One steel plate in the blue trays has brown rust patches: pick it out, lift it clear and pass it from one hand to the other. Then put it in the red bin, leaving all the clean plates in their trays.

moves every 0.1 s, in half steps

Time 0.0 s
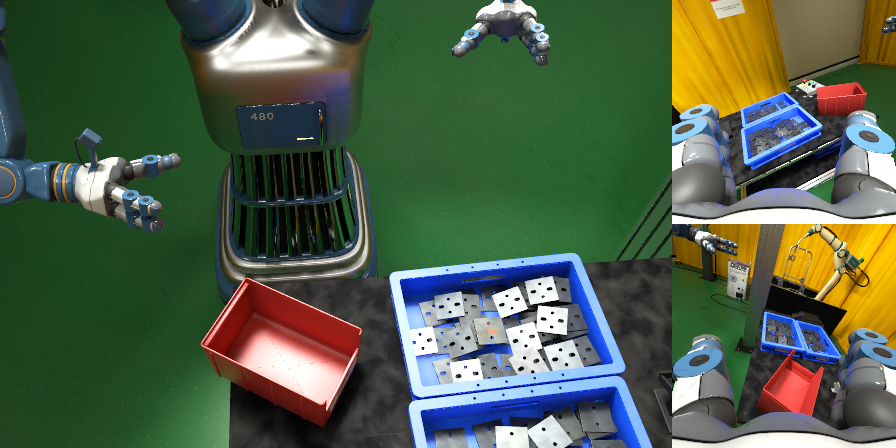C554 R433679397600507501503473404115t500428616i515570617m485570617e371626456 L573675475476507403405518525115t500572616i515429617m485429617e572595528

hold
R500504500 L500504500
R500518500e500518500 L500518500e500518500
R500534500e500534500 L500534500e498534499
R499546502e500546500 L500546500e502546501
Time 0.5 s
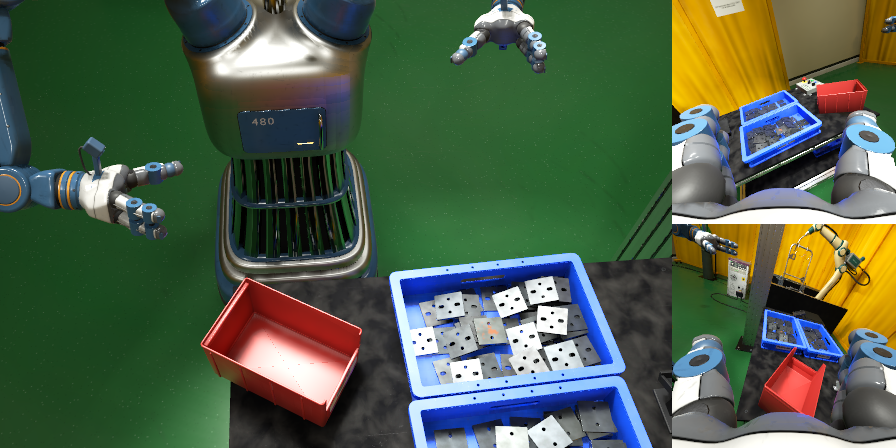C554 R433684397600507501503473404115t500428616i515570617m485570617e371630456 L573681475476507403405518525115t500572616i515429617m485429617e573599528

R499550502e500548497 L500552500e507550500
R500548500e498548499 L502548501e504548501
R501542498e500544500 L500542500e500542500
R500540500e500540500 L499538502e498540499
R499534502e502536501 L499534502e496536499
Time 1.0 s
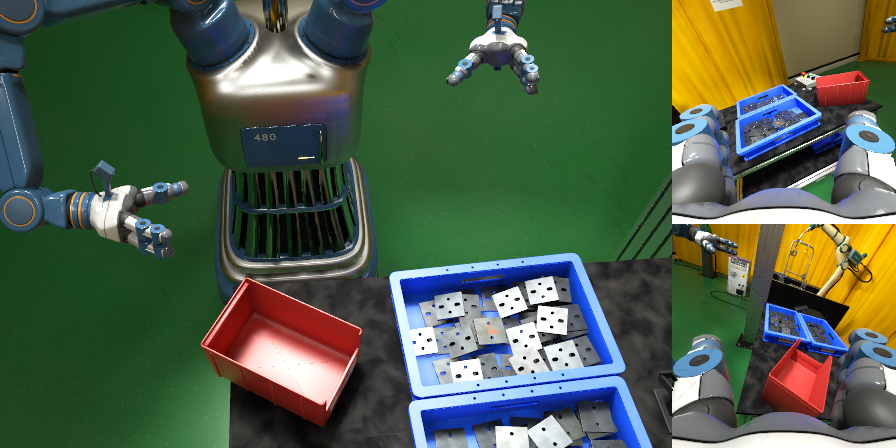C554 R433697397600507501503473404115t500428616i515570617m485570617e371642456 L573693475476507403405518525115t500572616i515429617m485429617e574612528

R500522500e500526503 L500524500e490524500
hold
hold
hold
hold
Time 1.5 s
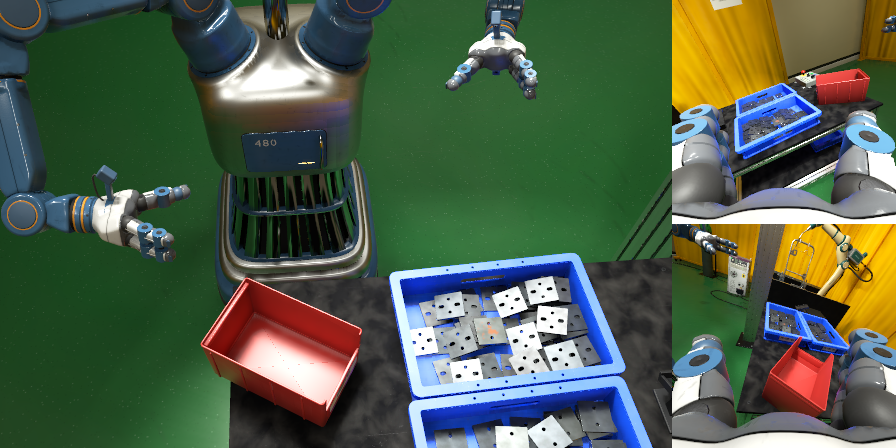C554 R433698397600507501503473404115t500428616i515570617m485570617e371646456 L573695475476507403405518525115t500572616i515429617m485429617e572615528

hold
hold
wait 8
R510498502504504501500t500503500i500496500m500496500 L499502484509496504500t500497500i500505500m500505500
R519498504512508501500t500510500i500490500m500490500 L499508467519492511500t500490500i500510500m500510500
R528496505518510503500t500512500i500488500m500488500 L498510454524488514500t500488500i500512500m500512500
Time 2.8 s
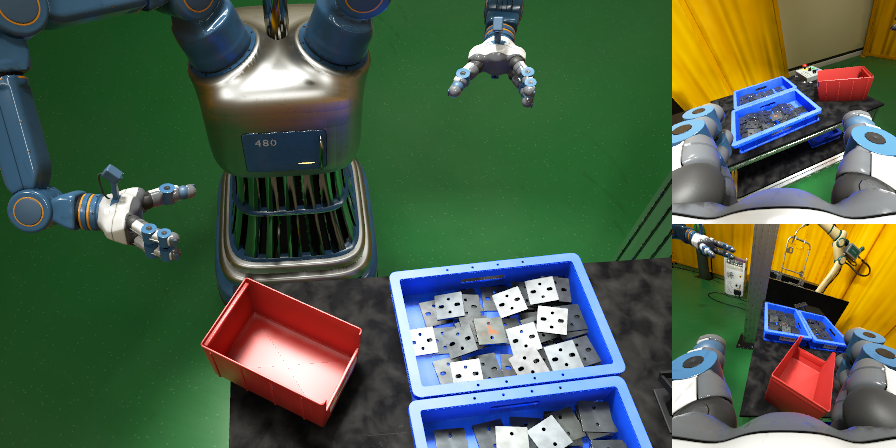C554 R435698398600507497499479402108t500434617i515564618m485564618e371644457 L572696470480515403403510522108t500566617i515436618m485436618e570613527

R535496505522512503500t500511499i500490499m500490499 L500514448528486515500t500489499i500511499m500511499
R540494506523514502500t500510499i500490499m500490499 L498514444532486517500t500489499i500511499m500511499
R540494506525516503500t500511500i500489500m500489500 L497516442531484519500t500489500i500511500m500511500
R540492506525516503500t500512500i500488500m500488500 L497518439528484520500t500488499i500512498m500512498
R541492507525516503500t500512500i500488500m500488500 L498518437528484520500t500488497i500512496m500512496
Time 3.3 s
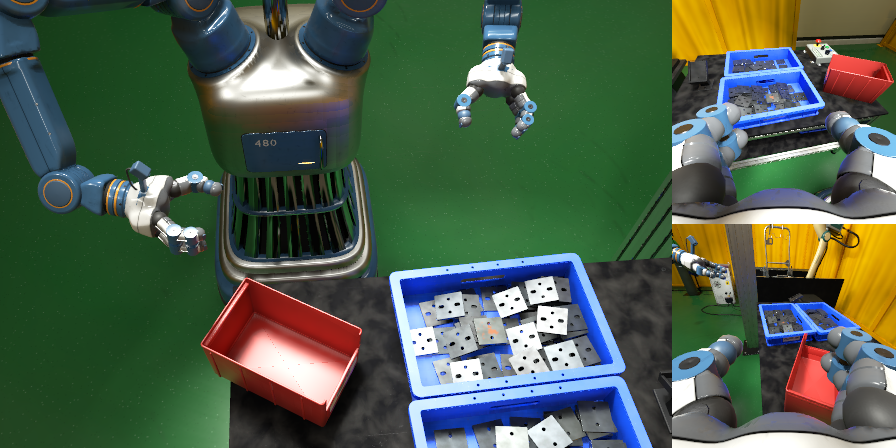C554 R446697399598512486485502401076t500450616i515549618m485549618e373637459 L571701454488538408401489508075t500550616i515452617m485452617e563606520

R540494506525516503500t500511500i500488500m500488500 L498520433528482520500t500493498i500503500m500503500
R540494506525514503500t500512500i500488500m500488500 L498522430527480521500t500491499i500507499m500507499
R541492507525514503500t500512500i500488500m500488500 L496524429524480522500t500496498i500504498m500504498
R541494507524516504500t500512500i500488500m500488500 L496524429522480521500t500495499i500505499m500505499
R540494506524516504500t500503499i500498499m500498499 L496526426521478522500t500491497i500508498m500508498
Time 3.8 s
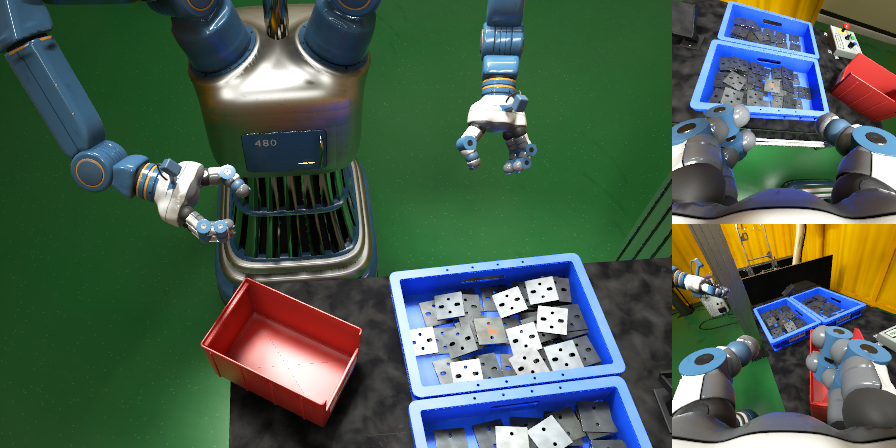C554 R458695401595519475471524407044t500466616i515533618m485533618e377630460 L570707434494557418406470486058t500541613i515460614m485460614e563607513

R540494506525516503500t500509497i500493498m500493498 L496528426518476523500t500501500i500499500m500499500
R541492504525514503500t500505500i500496500m500496500 L496530426517474522500t500497499i500503499m500503499
R543492506525514503500t500506499i500495499m500495499 L497532427517472522500t500504499i500498499m500498499
R540494506525516503500t500510497i500491498m500491498 L496534429515472520500t500500499i500500499m500500499
R540494506525516503500t500500501i500498501m500498501 L497534432513472519500t500503499i500498499m500498499
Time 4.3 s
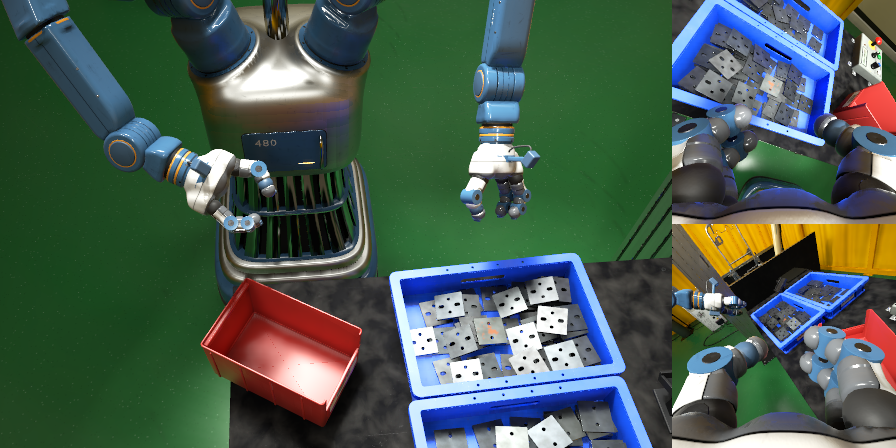C554 R469694402590528467457544421029t500475614i515526616m485526616e382625461 L569716414500569427421456458055t500539612i515462613m485462613e566614498

R541494507525516503500t500503499i500497499m500497499 L497536434515470518500t500502500
R541492507525516503500t500496502i500502501m500502501 L499538438515468518500e464518416
R540492506524514504500 L499538443513468516500i500499500m500499500e453518413
R540492506524514504500 L501536447512468514500e450520418
R541494507525516503500 L503538451514468512500e449524423
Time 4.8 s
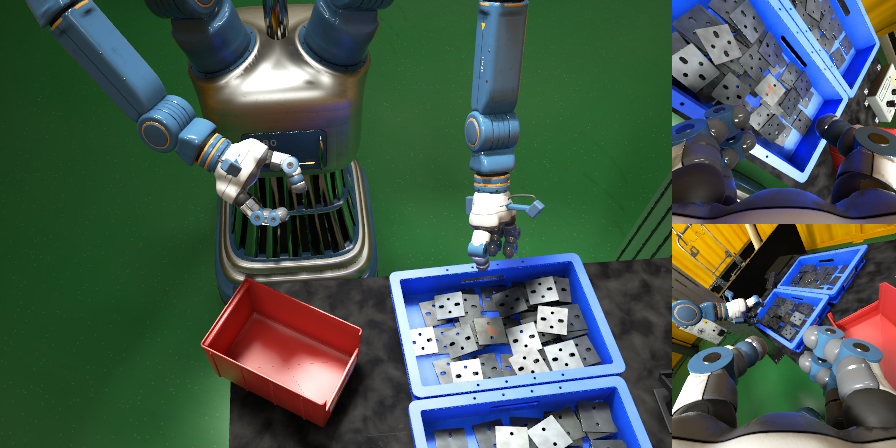C554 R480692403584539462446559440032t500472616i515527617m485527617e388620460 L568727397508578439445452431058t500541612i515460613m485460613e557620476

R541494507525516503500 L504540456514468512500e447528429
R541494504525516503500 L503540461514468512500
R538492505525516503500 L504538466516468512500
R537492507522514503500 L504536473518468510500
R533494506518512503500 L503534478516472509500
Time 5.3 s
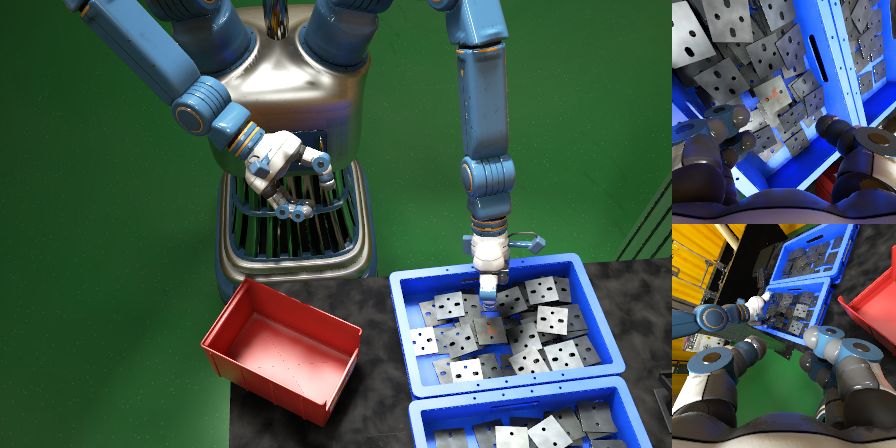C554 R491690405578550461438569463033t500472616i515527617m485527617e398615460 L569738388515588455474459412058t500541612i515460613m485460613e545629460

R524496504513508502500 L504530483514478508500
R515496503509506501500 L504522491511484505500
R509496501 L501510496505490503500
hold
R500500500502500501500
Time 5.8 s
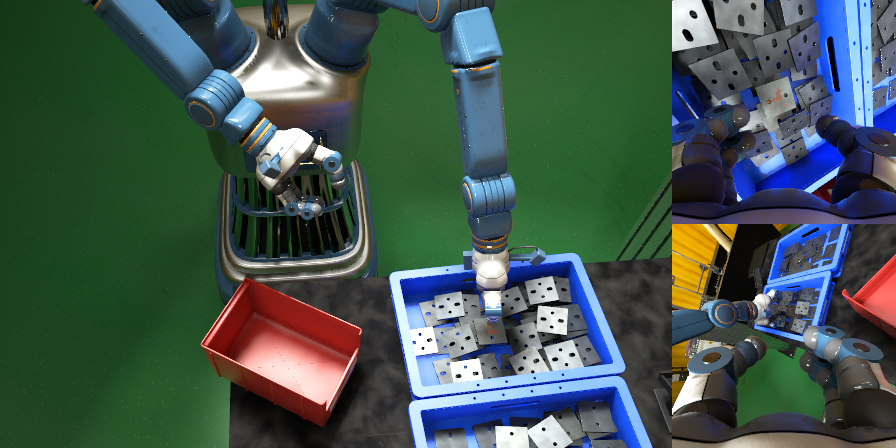C554 R494690405576552461436570470033t500472616i515527617m485527617e403613460 L570742386516591462485464408058t500541612i515460613m485460613e543635455

hold
hold
L503508495509496504500e517518497
L506518487518492510500e527540492
L509528484524486514500e528560488
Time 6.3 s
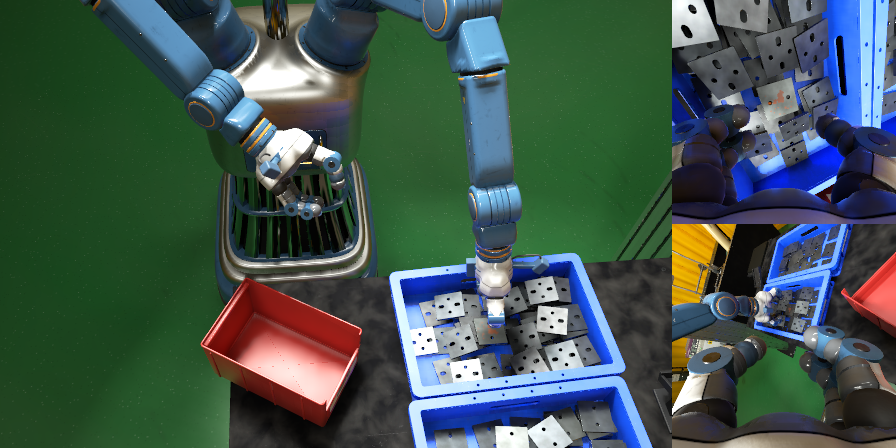C554 R494690405576553461436570470033t500472616i515527617m485527617e403613460 L570745384513595471490472404058t500541612i515460613m485460613e546639455

L506532485528484515500e524576483
L506536485528486515500e519592479
L508540486526486516500e512606479
L504544491524486514500e504618483
L503540495519488511500
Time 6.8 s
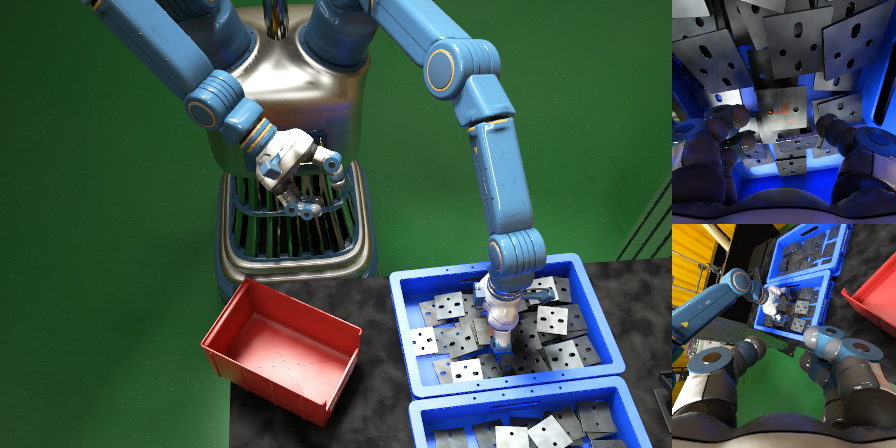C554 R494690405576553461436570470033t500472616i515527617m485527617e403613460 L572756380502600497506497400058t500541612i515460613m485460613e550665449

L503532500511494505500
L500522500
L500514500500500500500
L501510498
hold
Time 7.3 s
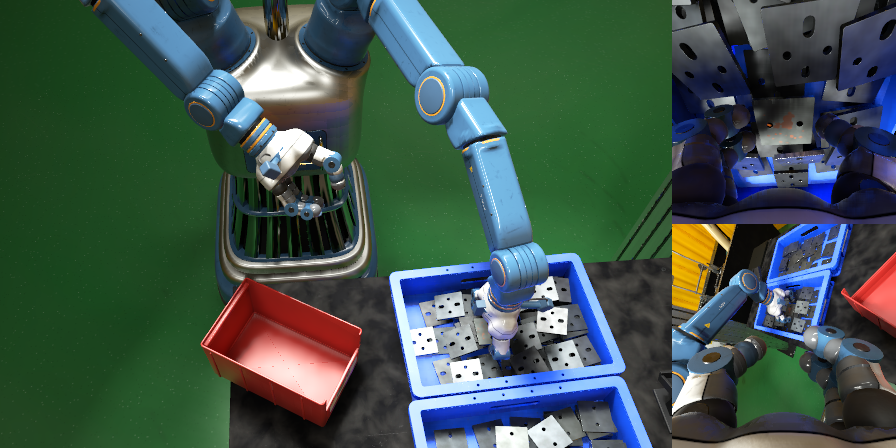C554 R494690405576553461436570470033t500472616i515527617m485527617e402614460 L572761380500600501508501400059t500541612i515460613m485460613e548678448

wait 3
Li500501500
Lt500495497i500505497
hold
Lt500496497i500505497
Lt500496498i500505498
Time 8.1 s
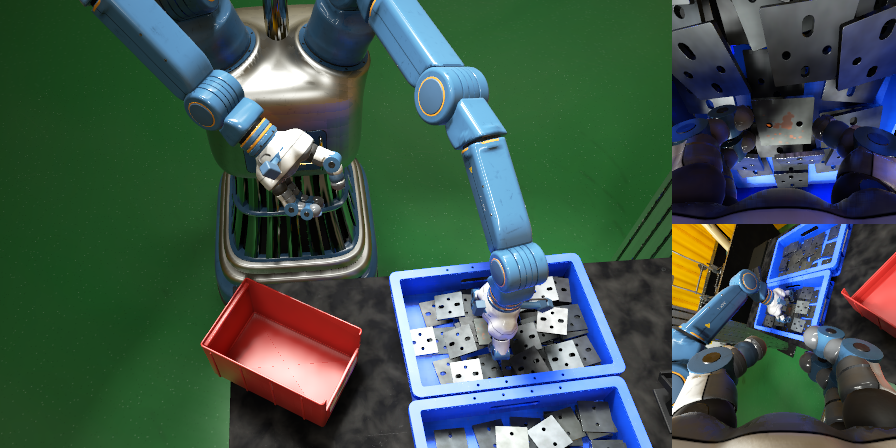C554 R494690405576553461436570470033t500472616i515527617m485527617e402614460 L572761380500600500508500400052t500537609i515465610m485460613e548678448

Lt500496499i500505499
Lt500496499
Lt500498499i500502499m500503499
hold
Lt500498499i500504499m500505498
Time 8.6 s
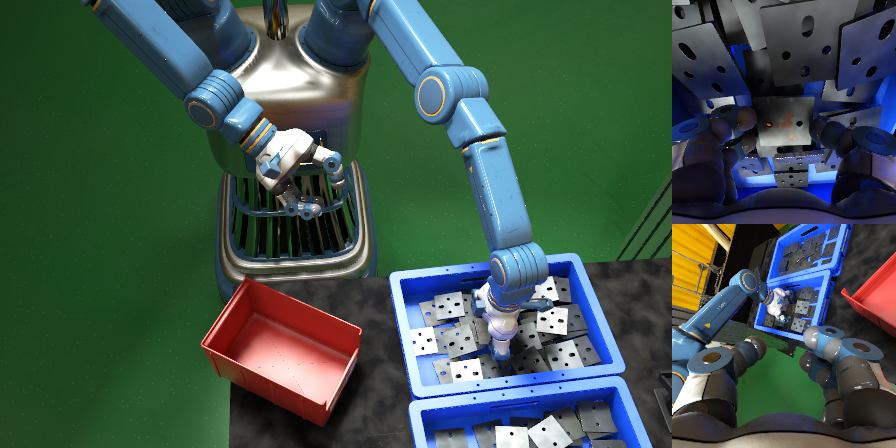C554 R494690405576553461436570470033t500472616i515527617m485527617e402614460 L572760380500600500508500400048t500534608i515467609m485461612e548678448

hold
Lm500503499
hold
Lt500497499m500504499e504502505
L499500502i500503499
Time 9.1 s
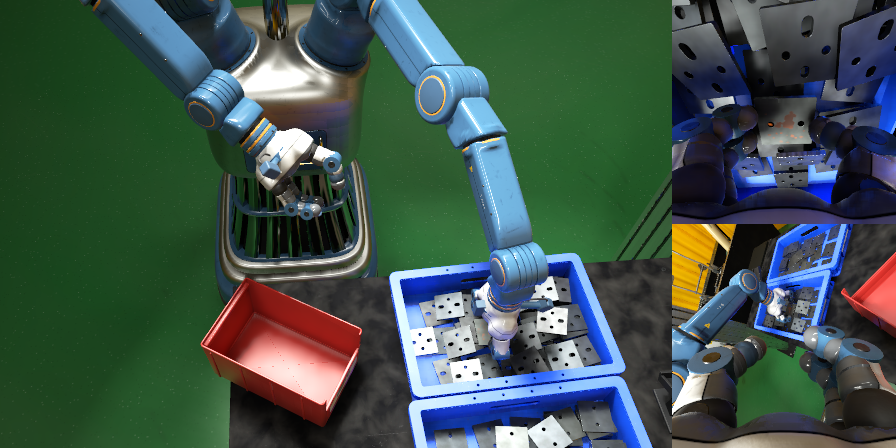C554 R494690405576553461436570470033t500472616i515527617m485527617e403613460 L572760380500600500508500400046t500533607i516468609m485462612e548678448

L499498502t500497499i500504499m500505499
Lt500497499
L500498500t500497499i499504498m500505498e507504505
L502496501t500496499i499505498m500504498
L502496501i499506498
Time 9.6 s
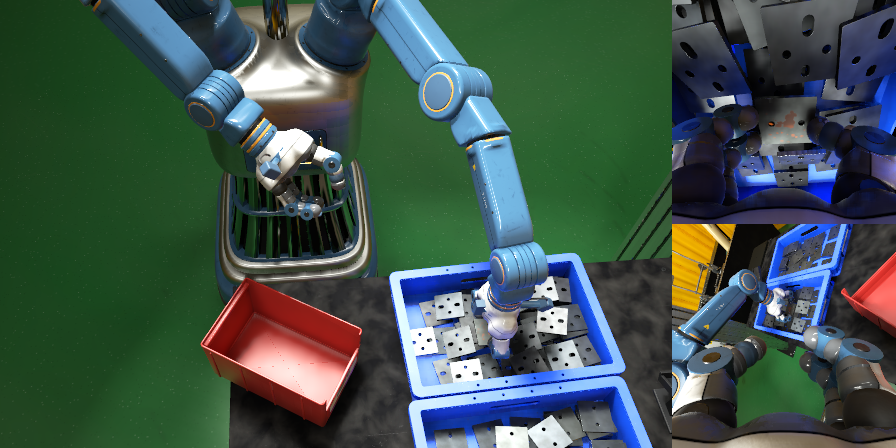C554 R494690405576553461436570470033t500472616i515527617m485527617e403613460 L572760380500600500508500400042t500532607i515469610m485467610e550678449

L500494500t500494498i500507497m500503498
Lt500493498i500508498m500503499
Li500509497m500503498
Lt500492497m500504498
Lt500491496i500510496
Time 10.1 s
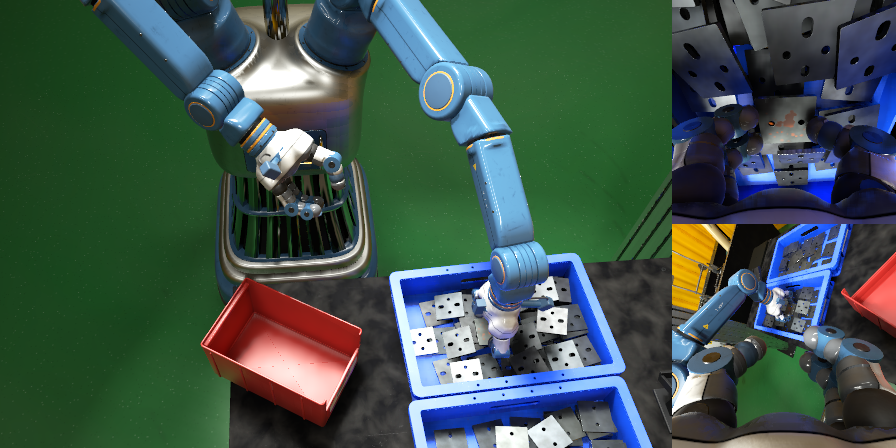C554 R494690405576553461436570470033t500472616i515527617m485527617e403613460 L572760380500600500508500400041t500532608i515469610m485468609e550678449

Lm500505498
Lt500490495i500511496
hold
hold
L499496502t500489495i500512495m500506498
hold
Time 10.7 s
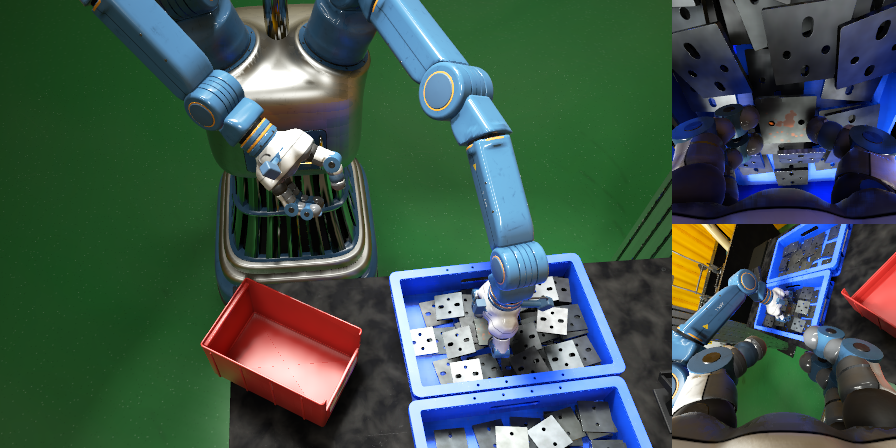C554 R494690405576553461436570470033t500472616i515527617m485527617e403613460 L572759380500600500508500400040t500532608i515469611m485468609e550677449

Lt500488494i500513494
Lt500487493m500507497
hold
R503502500 L500492500i501514493m500508497
R510506497 L500482500t500486492e511490505
R513508495 L500470500498500503500e522478513
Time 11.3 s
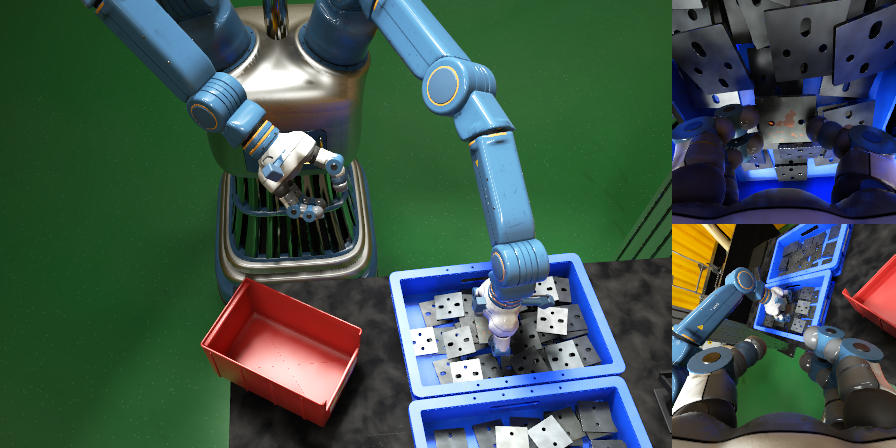C554 R496691404576553462436571470033t500472616i515527617m485527617e404614459 L572757380500600500508500400040t500531608i515469611m485469609e551676450

R515508493 L499458502495500507500t500485491i501515492m500509496
R515510493 L490440503496500509500
R515510493 L484426506495500514500
R517510493 L473418510492500519500
R517510493 L462416512491502520500e539432542
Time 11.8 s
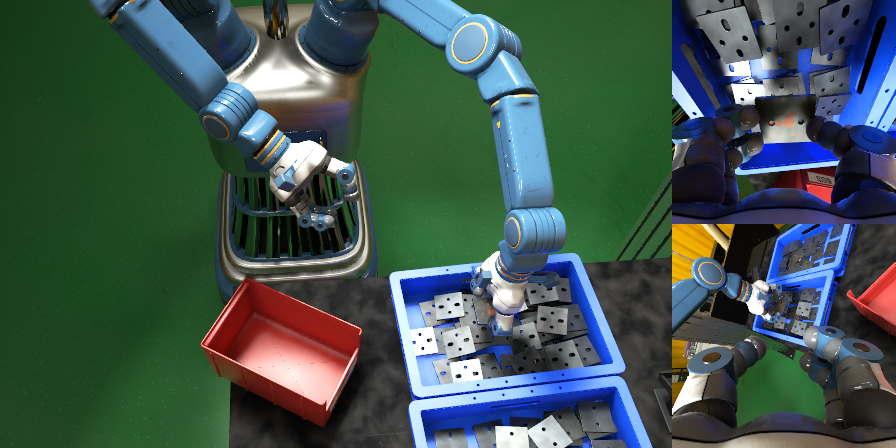C554 R500694402576553462436570470033t500472616i515527617m485527617e409615456 L567739382488599494508495400040t500531608i515469611m485469609e559661455

R517510493 L451418514488502524500e540440548
R516512492 L442424516487500525500e540450550
R517510493 L436430518488500528500e538458551
R516510494 L430436519488502528500e537474548
R517510493 L425444520486502530500e537484548
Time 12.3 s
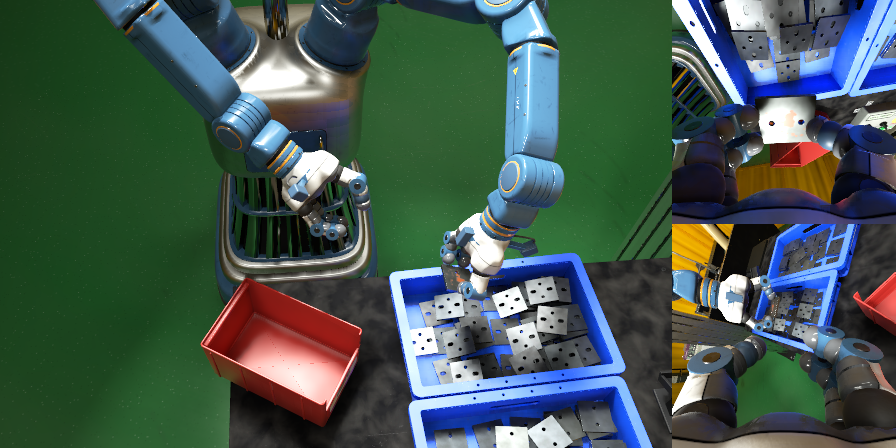C554 R505697400576553462436570470033t500472616i515527617m485527617e414618453 L550720387465592483509485401040t500531608i515469611m485469609e570648469

R516512492 L422448521486500530500e537496548
R517510493 L419452521485500531500e539512545
R516510492 L420458520485502531500e536522540
R515510493 L430466516486502530500e528526530
R512508494 L440476512488500524500e524534522
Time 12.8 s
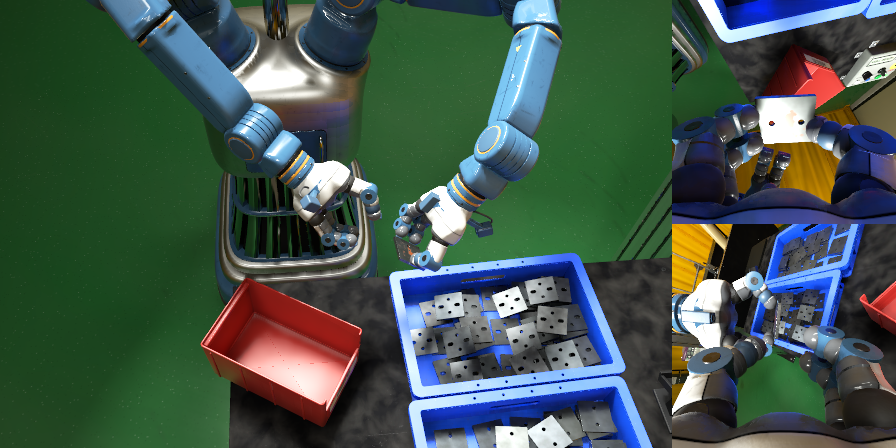C554 R509700397576553462436570470033t500472616i515527617m485527617e418620450 L530709392442577473513476404040t500531608i515469611m485469609e579650480

R510504497 L457484506492500519500
R506504499 L472488505494500513500
L486494502497500508500
hold
R500498500
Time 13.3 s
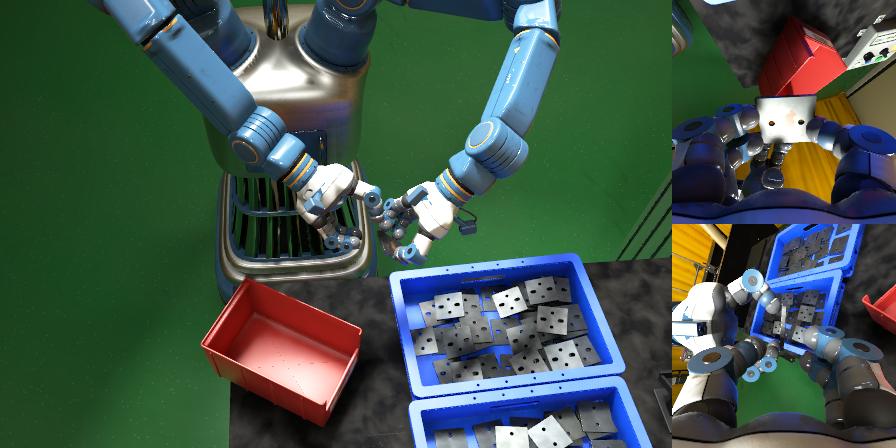C554 R510701397576553461436570470033t500472616i515527617m485527617e420621449 L525707393436571470515474405040t500531608i515469611m485469609e582654482

Lm499508497
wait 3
L499500502
hold
L500500500
hold
hold
R511508495t500505500i500496500m500496500
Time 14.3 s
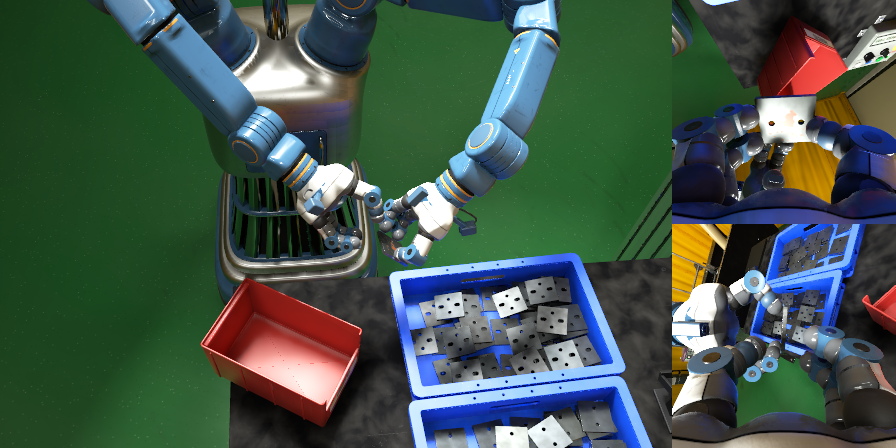C554 R510701397576553461436570470033t500472616i515527617m485527617e420621449 L525708393436571470515474405040t500531608i515469611m485469609e582654482

R528520488500496500500
R536526484t500505500
R532522483t500505500i500496500m500496500
R526514491t500505500i500496500m500496500
R516510494t500505500i500496500m500496500
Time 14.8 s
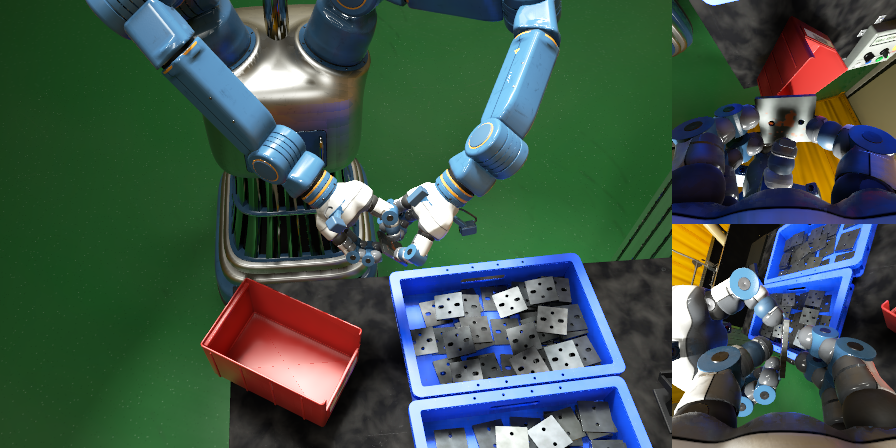C554 R518707393576553463436570469021t500479616i515522617m485522617e426628444 L525708393436571470515474405040t500531608i515469611m485469609e582654482

R508506496t500505500i500496500m500496500
Rt500505500i500496500m500496500 Li502516491
Rt500505500i500495500m500495500
Rt500505500i500495500m500495500
Rt500505500i500495500m500495500
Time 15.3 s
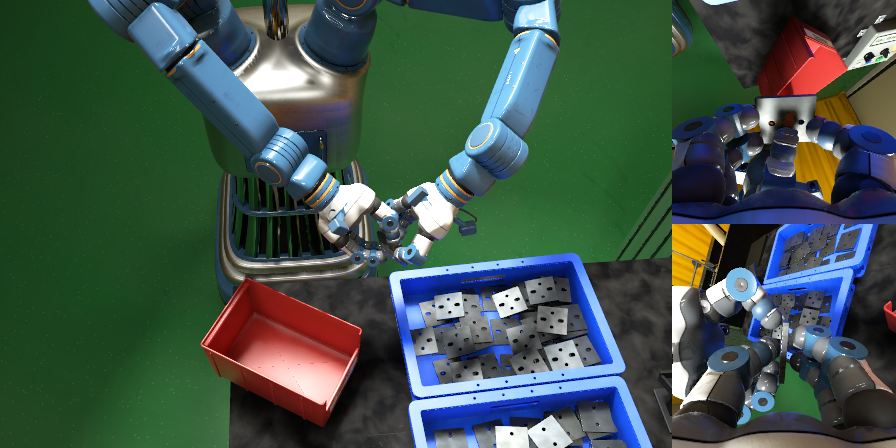C554 R519707392576553463436570469009t500485616i515517617m485517617e427629444 L525708393436571470515474405040t500531608i515469611m485469609e582654482

Rt500506500i500494502m500494502
Rt500501500i500494503m500494503
R500500500i500493501m500493501
Rt500499499i500492499m500492499
Rt500506497i500493497m500493497
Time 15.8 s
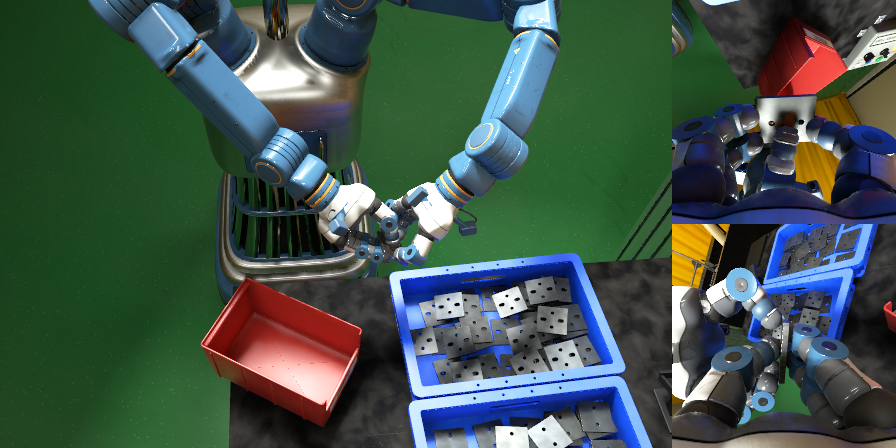C554 R519707392576553463436570469002t500486617i515511621m485511621e427629444 L525708393436571470515474405040t500531608i515469611m485469610e582654482

Rt500513492i500490494m500491494
Rt500520486i500485490m500486490
Rt500520485i500484489m500484489
Ri500483489
Rt500517487
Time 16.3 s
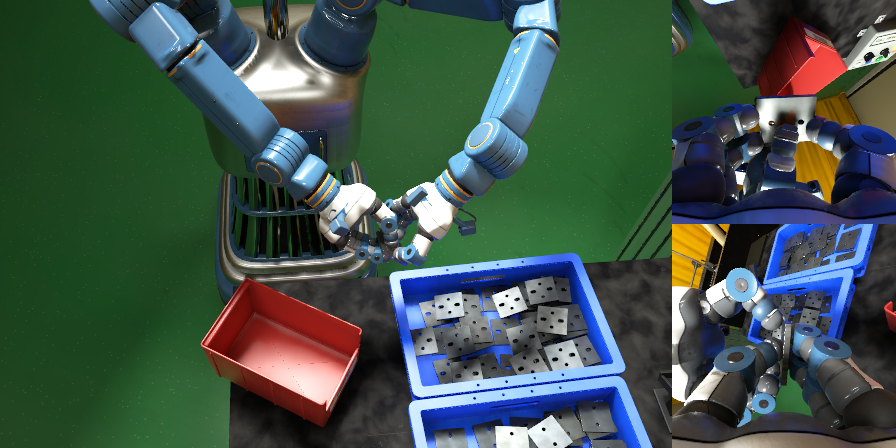C554 R519707392576553463436570469000t500489615i515511620m485510620e427629444 L525708393436571470515474405040t500531608i515469611m485469610e582654482

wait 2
Lt500489494i501512494m499505498
R496498502 L499498502t500497499i500504499m500502500
Lt500501500i500499500m500499500
Lt500502501i500499500m500496501
L503498502t500503500i500498499m500495500
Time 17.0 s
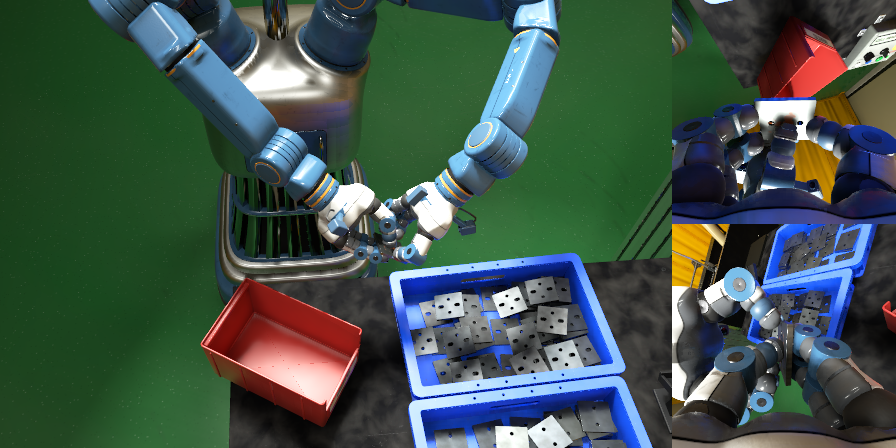C554 R519707392576553463436570469000t500490615i515511620m485511620e427629444 L525707393436571470515474405041t500532608i515468611m485468610e582654482

R499496502 L505494503498500499500t500504500i500497499m500495500
R492494504502504504500 L508490506500500497500t500507502i500493502m500493503
R484492506504508508500 L511484508501498496500t500511506i500488505m500489506
R470490504505514513500 L522478511499496494500t500515508i500486507m500486507
R455492498507520517500 L528474512499496492500t500517506i500484505m500484505
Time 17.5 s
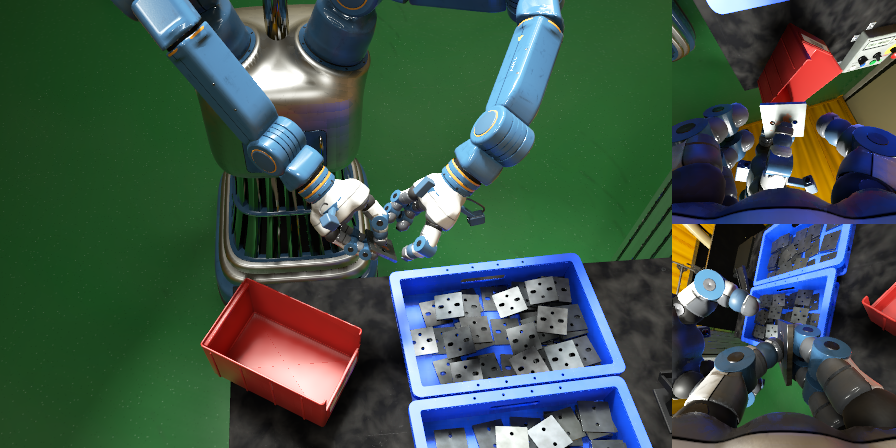C554 R514706393569560459429566477000t500490615i515511620m485511620e429623448 L529704395439573469516473405067t500545614i515456616m485456616e582650484

R444498492511524520500 L533470516498496489500t500516503i500485502m500485502
R436504487511526522500 L537468516498494489500t500513501i500487501m500488501
R435512481511526522500 L541470514498494489500i500492500
R436516477509526521500 L544474514499494487500
R436520472510526524500 L544476514499492484500
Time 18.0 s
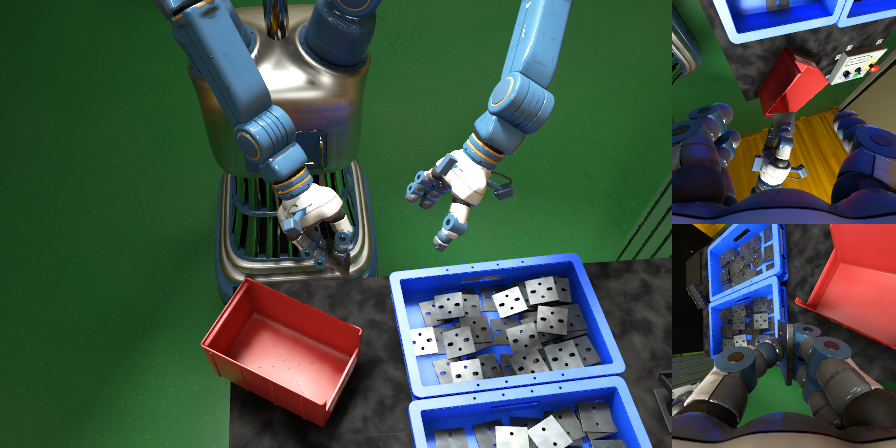C554 R496709388545576452414552502000t500490615i515511620m485511620e436614457 L540696398450579464518469407095t500560616i515442618m485442618e582641492

R436522472510526524500e525500506 L544476514499492484500
R442526471511526522500e519510494 L546478515498492486500
R444532468511526522500e521518488 L547480513498492486500
R452532471511526522500 L548482512499492484500
R458534473509524521500 L548484512499492484500
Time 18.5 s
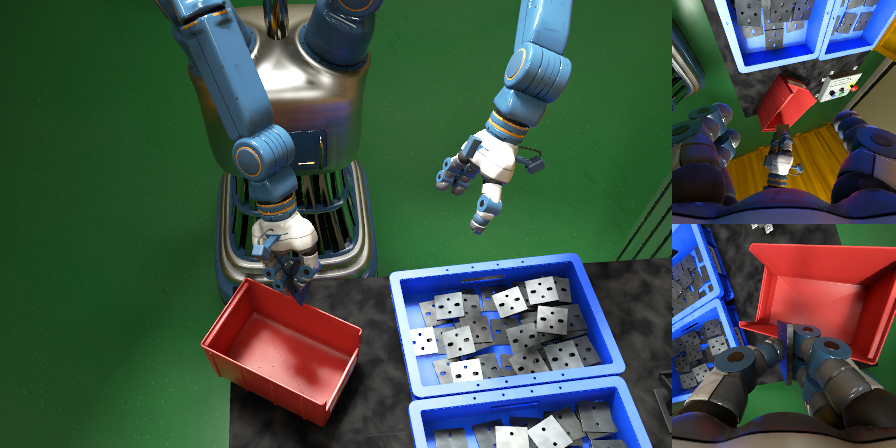C554 R482717380516587454409531529000t500490615i515511620m485511620e442617455 L553690402465584459520464409096t500560616i515442617m485442618e580632499

R468532475508522520500 L544488511499492484500
R479528481507520517500 L537492509499492487500
R492520487505514513500 L529494508500496490500
R496514492503510510500t500515489i500482488 L518494505499498494500
R498506496501506506500 L509496504500498497500
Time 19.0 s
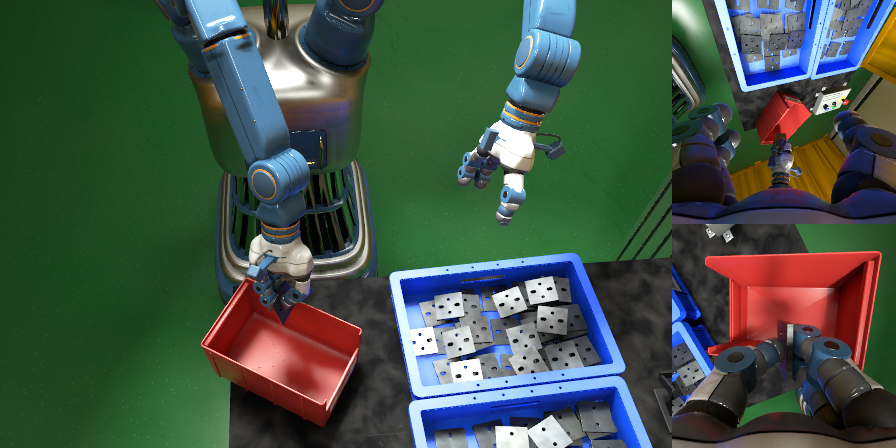C554 R478723376498591458411518543000t500490615i515511620m485511620e449625451 L561688404474586457521462410096t500560616i515442617m485442618e579627503

L503498502
hold
hold
R502520490
R503544478
R500562468
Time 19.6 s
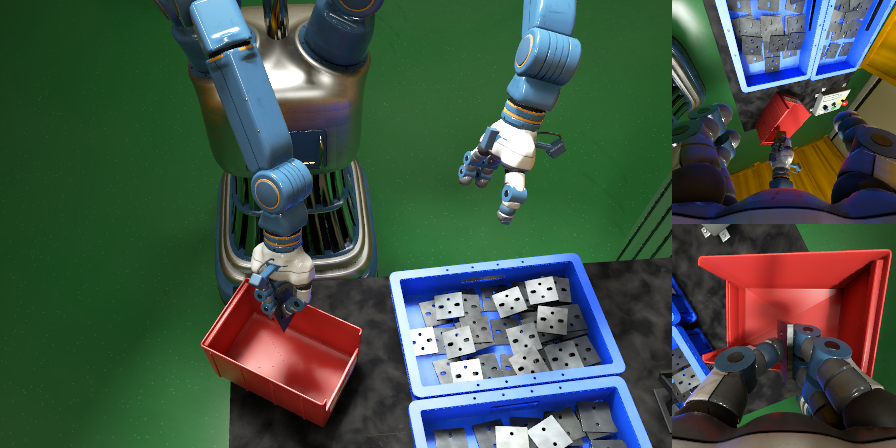C554 R478728374497591458411517543000t500490615i515511620m485511620e451630449 L561688404475587457522462410096t500560616i515442617m485442618e578626503

R500570466
R500574466
R500576466
R499572467
R498564472
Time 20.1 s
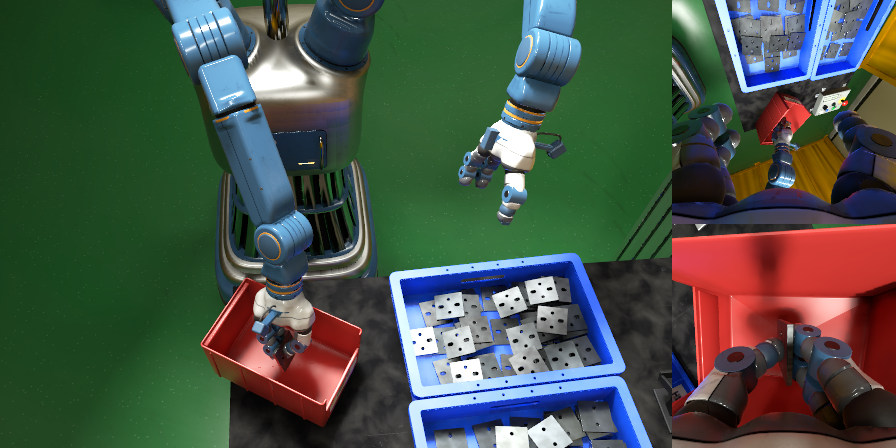C554 R478749364497591458411517543000t500490615i515511620m485511620e452650440 L561688404475587457522462410096t500560616i515442617m485442618e578626503

R499548477
R499534484
R501518491
R501508496
R500502497
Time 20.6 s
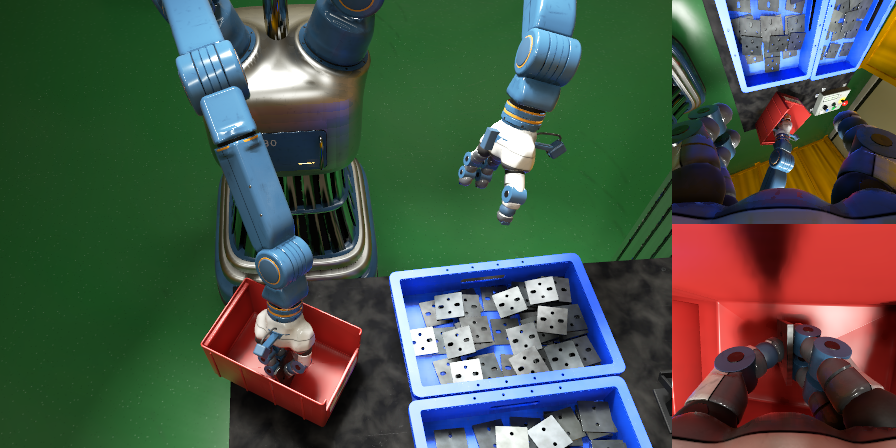C554 R478757360497591458411517543000t500490615i515511620m485511620e451660437 L561688404475587457522462410096t500560616i515442617m485442618e578626503

hold
hold
Rt500512492i500486491m500486492
R499498502t500504498i500495498m500495498
Rt500499500i500501499m500501499
Rt500499500i500502498m500502498
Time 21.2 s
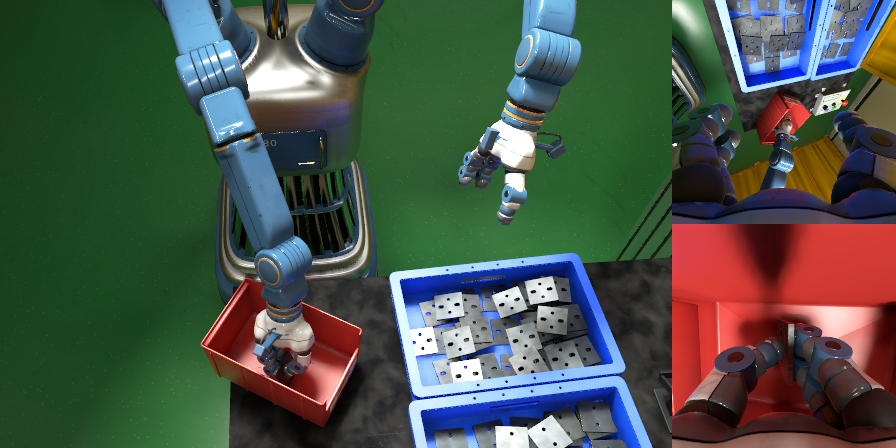C554 R477757360498591458411517543000t500490615i515513621m485512620e451660437 L561688404475587457522462410096t500560616i515442617m485442618e578626503

R502498501t500498499i500504498m500504498
R502496501t500498499i500502497m500503497
R500494503t500493500i500506498m500506498
R499494504t500487500i500511499m500512499
R500488507t500484501i500514500m500514500
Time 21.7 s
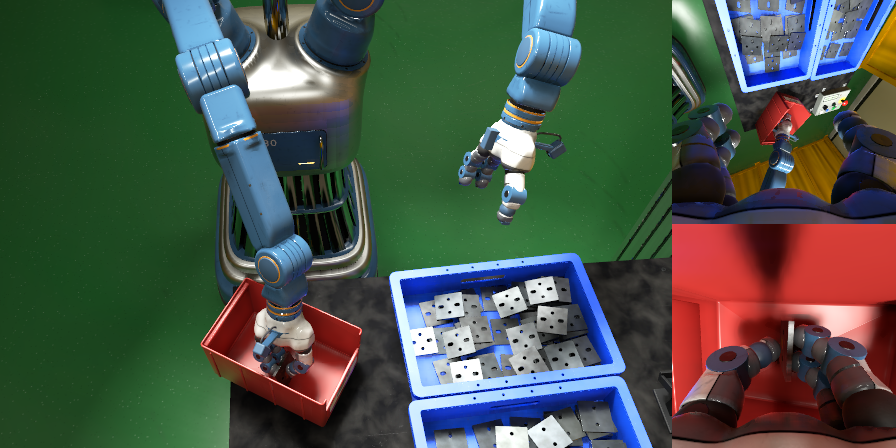C554 R477757360497591458411517543012t500483615i515518617m485517617e451659437 L561688404475587457522462410096t500560616i515442617m485442618e578626503

R500476510t500485501i500513500m500513500
R502460518
R502444526
R501428533i500502500
R501418537
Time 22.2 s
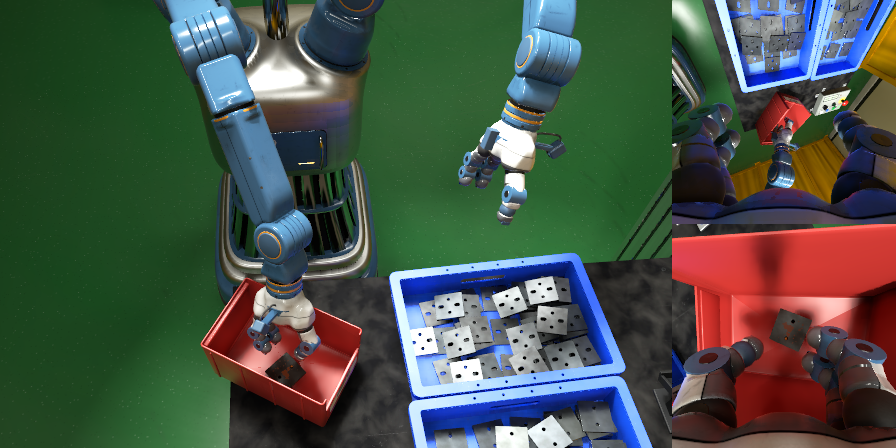C554 R478744366498591458411518543039t500469616i515530617m485530617e451645441 L561689404475587457522462410096t500560616i515442617m485442618e578626503

R501414540
R501414540
R502412538
R502414538
R502422536
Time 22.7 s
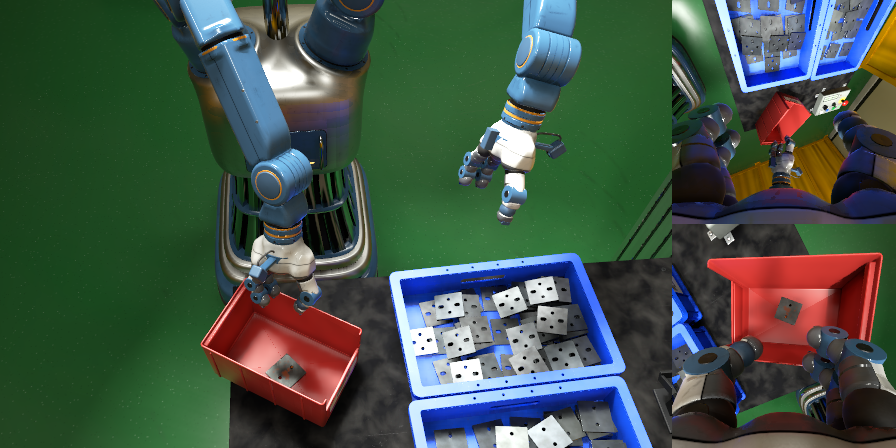C554 R479721377498591458411518543039t500468616i515530617m485530617e447624451 L561688404475587457522462410096t500560616i515442617m485442618e578626503

R500434532
R501450523
R501466516
R500482507
R500494503
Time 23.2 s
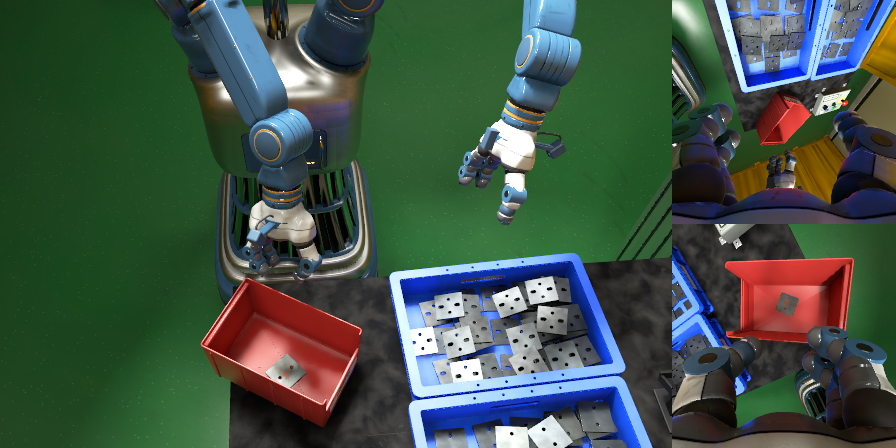C554 R479709382498591458411518543040t500468616i515530617m485530617e443615457 L561688404475587457522462410096t500560616i515442617m485442618e578626503

hold
hold
hold
hold
hold
